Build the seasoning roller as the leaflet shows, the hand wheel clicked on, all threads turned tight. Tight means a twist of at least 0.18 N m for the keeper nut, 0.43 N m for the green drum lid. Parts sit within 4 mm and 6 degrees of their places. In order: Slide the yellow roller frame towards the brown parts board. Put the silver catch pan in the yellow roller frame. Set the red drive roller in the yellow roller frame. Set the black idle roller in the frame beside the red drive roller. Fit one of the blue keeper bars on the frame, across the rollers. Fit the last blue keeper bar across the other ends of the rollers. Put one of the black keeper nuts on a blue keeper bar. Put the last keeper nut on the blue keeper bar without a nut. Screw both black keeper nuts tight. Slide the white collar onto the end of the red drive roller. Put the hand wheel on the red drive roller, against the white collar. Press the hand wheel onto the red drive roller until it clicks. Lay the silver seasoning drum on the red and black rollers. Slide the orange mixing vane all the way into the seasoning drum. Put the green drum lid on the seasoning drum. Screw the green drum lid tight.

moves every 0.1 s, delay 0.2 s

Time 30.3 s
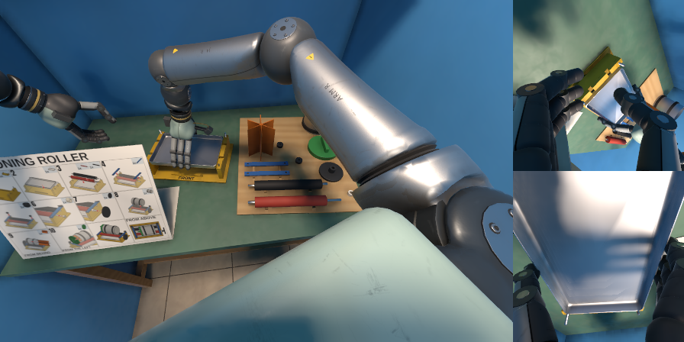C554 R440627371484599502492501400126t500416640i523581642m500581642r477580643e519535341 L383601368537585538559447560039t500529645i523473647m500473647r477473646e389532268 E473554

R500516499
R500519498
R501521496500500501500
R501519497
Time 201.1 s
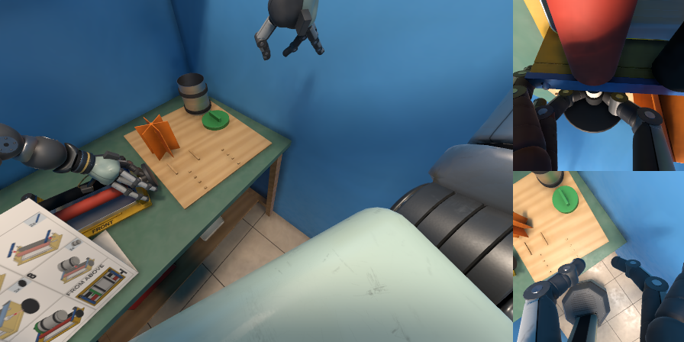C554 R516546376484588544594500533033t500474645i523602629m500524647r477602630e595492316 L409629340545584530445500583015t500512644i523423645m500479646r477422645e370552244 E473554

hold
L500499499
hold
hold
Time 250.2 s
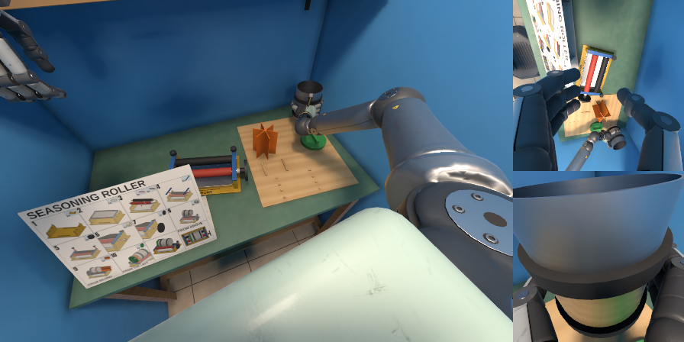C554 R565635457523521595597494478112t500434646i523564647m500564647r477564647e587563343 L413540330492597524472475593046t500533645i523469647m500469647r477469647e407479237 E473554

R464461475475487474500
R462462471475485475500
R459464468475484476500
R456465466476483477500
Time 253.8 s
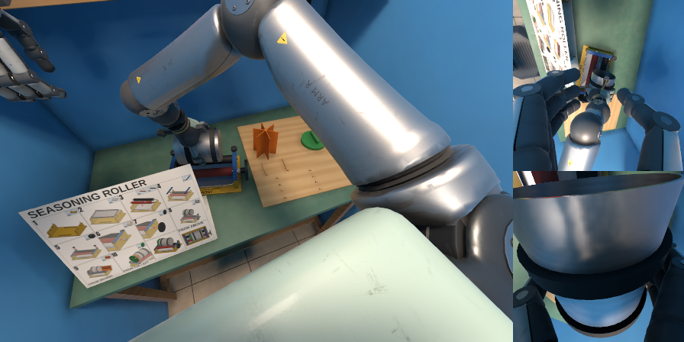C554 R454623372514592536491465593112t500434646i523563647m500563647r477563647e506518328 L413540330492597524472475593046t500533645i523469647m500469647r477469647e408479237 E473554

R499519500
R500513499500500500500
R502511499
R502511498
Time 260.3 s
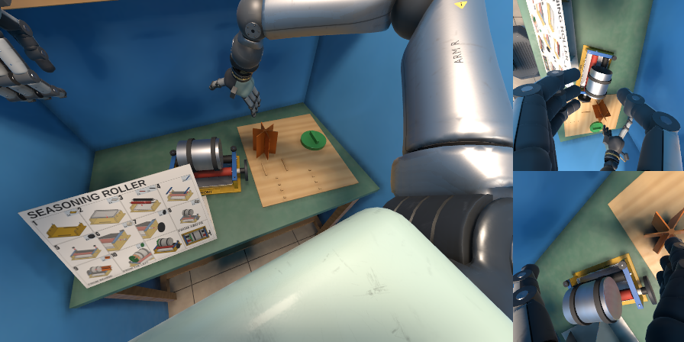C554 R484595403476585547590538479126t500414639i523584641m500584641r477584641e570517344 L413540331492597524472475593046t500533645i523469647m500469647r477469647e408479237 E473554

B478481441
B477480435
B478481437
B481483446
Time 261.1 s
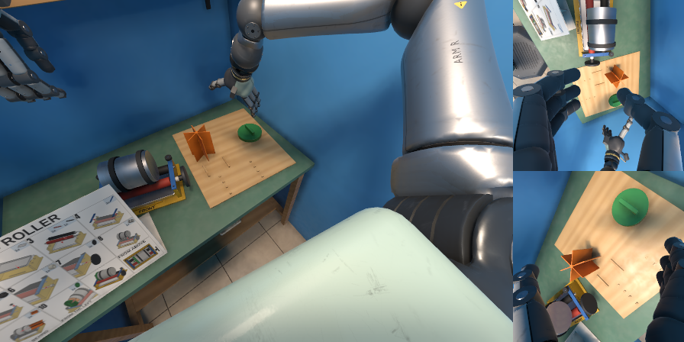C554 R483595403475585547590538479126t500414639i523584641m500584641r477584641e567517344 L412540330492597524472475593046t500533645i523469647m500469647r477469647e406479237 E473554

hold
hold
hold
hold
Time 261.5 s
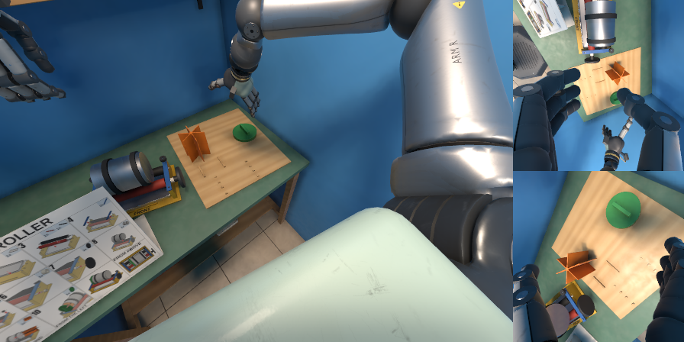C554 R483595403476585547590538479126t500414639i523584641m500584641r477584641e569517344 L413540331492597524472475593046t500533645i523469647m500469647r477469647e408479238 E473554

hold
hold
hold
hold
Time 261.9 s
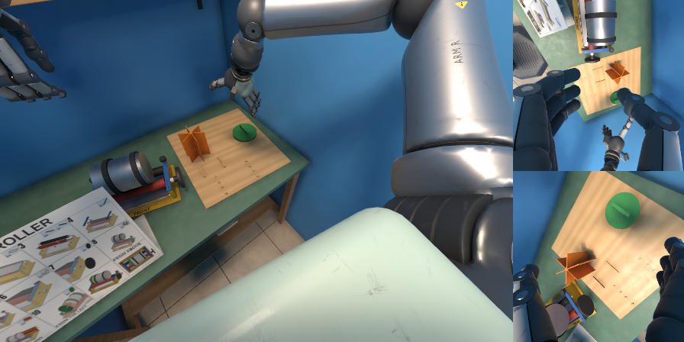C554 R484595403475585547590538479126t500414639i523584641m500584641r477584641e569517344 L413540330492597524472475593046t500533645i523469647m500469647r477469647e407479237 E473554

L507505502503506504500t500498500i500503500m500503500r500503500
L515512507506512509500t500494500i500506500m500506500r500507500
L523525513507516514500t500491500i500509500m500509500r500510500
L528539518508519516500t500489500i500511500m500511500r500511500
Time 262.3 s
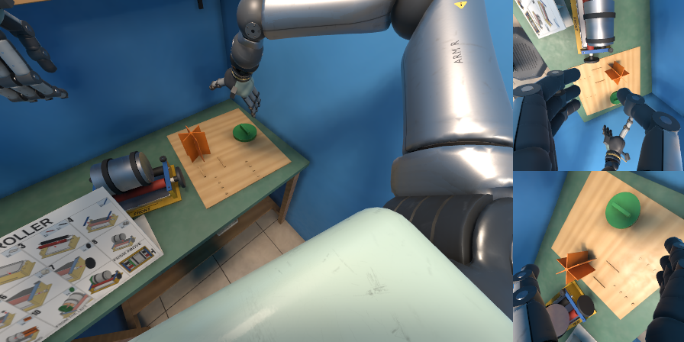C554 R484595403476585547590538479126t500414639i523584641m500584641r477584641e569517343 L413540331492597525473474593046t500533645i523469647m500469647r477469647e407479237 E473554

L529547521507519517500t500490500i500505500m500505500r500506500
L527550522507518517500t500495500i500505500m500505500r500505500e514506530
L527549521506516516500i500501500m500501500r500501500e521507535
L526550520505515516500t500492497i500506498m500506498r500506498e526511540
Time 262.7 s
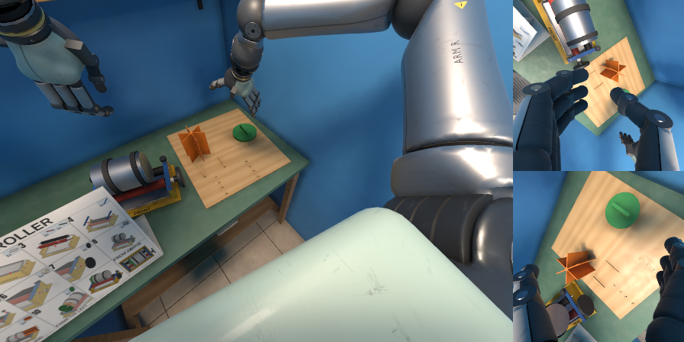C554 R484595403476585547590538479126t500414639i523584641m500584641r477584641e569517344 L423554338480590538504462592028t500524645i523479647m500479647r477479647e408481243 E473554

L525549520504514516500t500499500i500501500m500501500r500502500
L523549521504513516500t500496499i500502500m500502500r500503499
L523551522504513517500t500488496i500506499m500506499r500507498
L520550523503512517500t500499500i500501500m500501500r500501500
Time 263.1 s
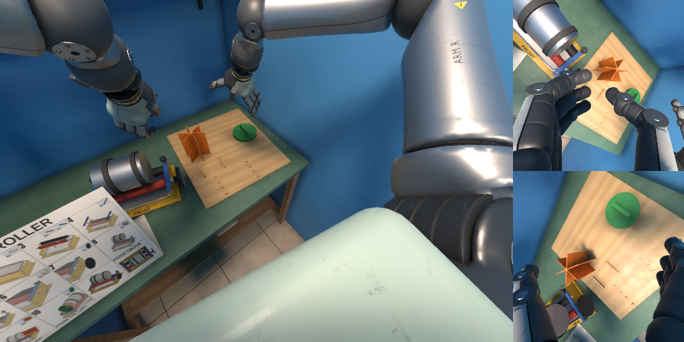C554 R484595403476585547590538479126t500414639i523584641m500584641r477584641e569517344 L436578349468579552538461584017t500518644i523483646m500483646r477484646e419485259 E473554

L519550524503511518500t500503502i500499501m500499501r500498501e532547547
L518551525503511518500i500497501m500497501e519564547
L514551526502510518500r500497501e511574542
L511552527501509519500e509579534
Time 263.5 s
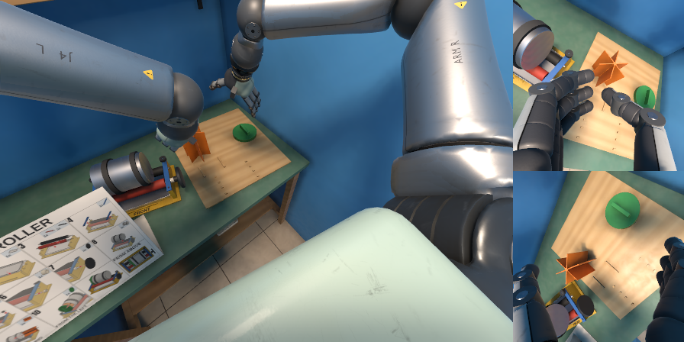C554 R484595403476585547590538479126t500414639i523584641m500584641r477584641e569517343 L445600360459567562562471573012t500514643i523485646m500485646r477486646e435499280 E473554

L507550528501508519500t500501500e509579524
L502546528501508518500e509574516
L495536525501505513500e503558507
L491525519501503508500e496541503
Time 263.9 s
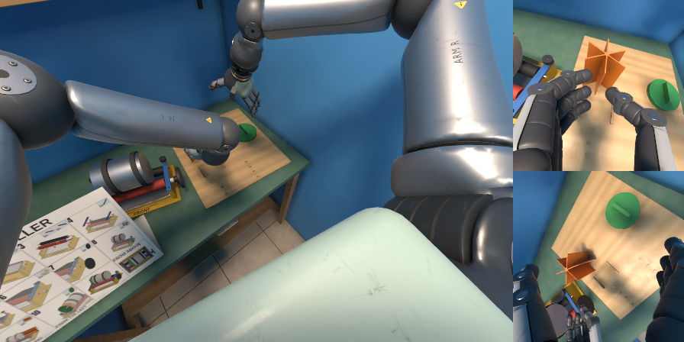C554 R484595403476585547590538479126t500414639i523584641m500584641r477584641e569517343 L451620371453556568576487564017t500518645i523483647m500483647r477484647e440532294 E473554

L491511510e493521501
hold
hold
hold
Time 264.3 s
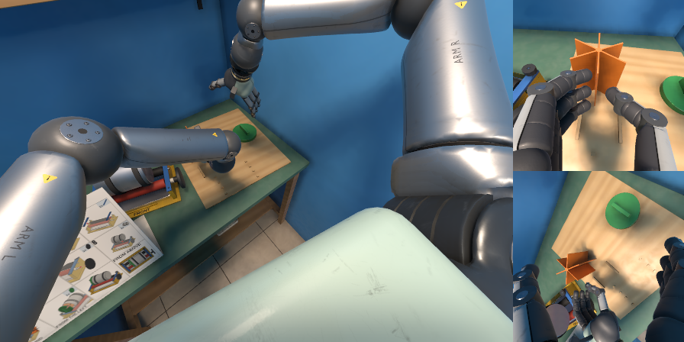C554 R484595402476585547590538479126t500414639i523584641m500584641r477584641e569517343 L449634382449547572581500558018t500518645i523483647m500483647r477484647e440550296 E473554

hold
hold
L498499498
L497500498
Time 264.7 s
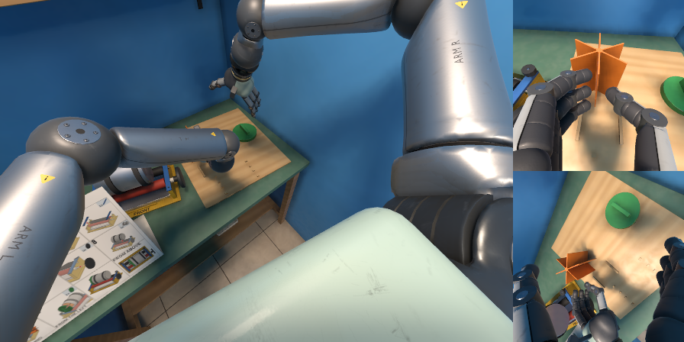C554 R484595403476585547590538479126t500414639i523584641m500584641r477584641e569517343 L449634382449547572581500558018t500518645i523483647m500483647r477484647e439550296 E473554

hold
hold
hold
L495504507e498509500
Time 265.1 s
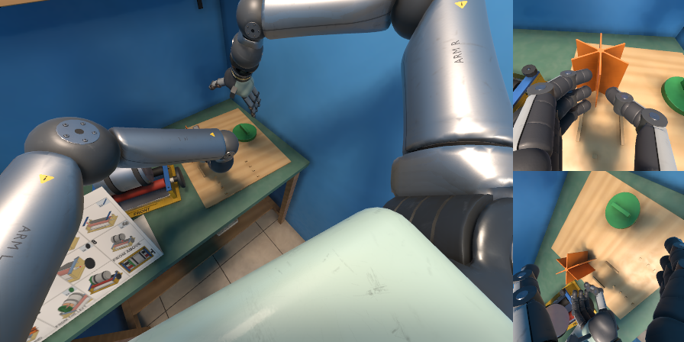C554 R484595403476585547590538479126t500414639i523584641m500584641r477584641e569517343 L448634382449547572581500558018t500518645i523483647m500483647r477484647e439550296 E473554

L490511515e497517498
L488513516500499500500e495520499
L487511515e496518498
L489512512e496517498
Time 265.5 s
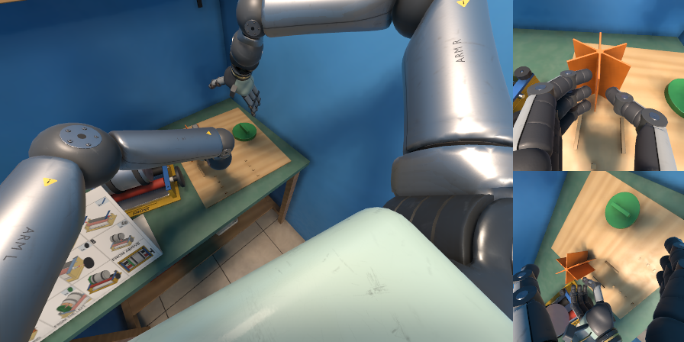C554 R483594403475585547590538479126t500414639i523584641m500584641r477584641e569517343 L445637386448547572581500559018t500518645i523483647m500483647r477484647e438553296 E473554

L491509510e497514498
L495504505e497511498
L498500501e500505499
hold
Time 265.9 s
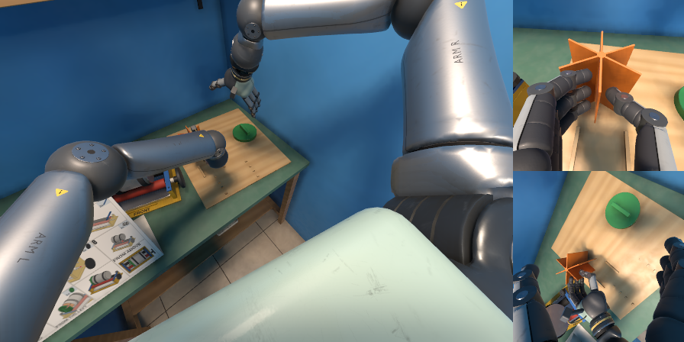C554 R484595403476585547590538479126t500414639i523584641m500584641r477584641e569517343 L441643392448547571581500559018t500518645i523483647m500483647r477484647e437561295 E473554

hold
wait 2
Lt500497500i500504500m500504500r500504500
Lt500495500i500505500m500505500r500505500
Li500505500m500505500r500505500
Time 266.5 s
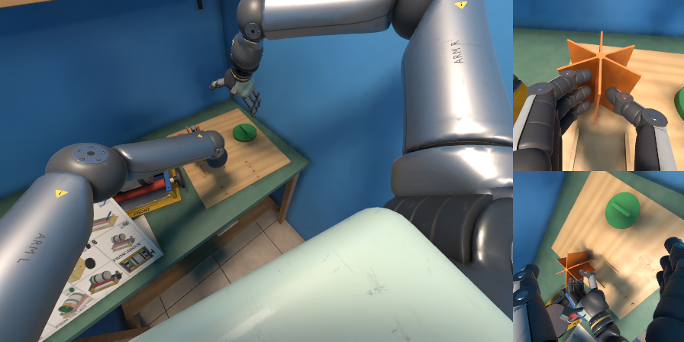C554 R484595403476585547590538479126t500414639i523584641m500584641r477584641e569517343 L441643392448547571581500559018t500518645i523483647m500483647r477484647e436561295 E473554

Lt500495500i500505500m500505500r500506500
Lt500495500i500505500m500505500r500506500
Lt500495500i500505500m500505500r500506500
Lt500495500i500505500m500505500r500505500
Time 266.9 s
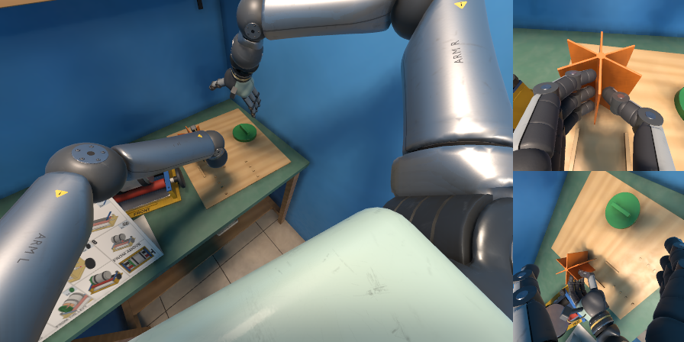C554 R484595403476585547590538479126t500414639i523584641m500584641r477584641e569517343 L441643392448547571581500559007t500513645i523489647m500489647r477490647e436561295 E473554

Lt500497500i500505500m500505500r500501500
Lt500491496i500504498m500504498r500505497
Lt500482490i500509495m500508495r500510495
Lt500475484i500512493m500512493r500514493
